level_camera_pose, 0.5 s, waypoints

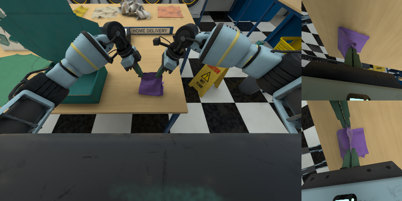R 38 384 375, -43 90 -2, 9 6 99, 2. L -52 389 384, 41 91 -11, 10 7 99, 2. Base. Head 0 60. Camera 486, 0 87 50, 100 0 0
R510596344457590498509506599002 L487597346541591489510507599002 B500500500 E500500

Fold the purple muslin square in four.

R511606351456589489509517598000 L488607353540590481509517598000
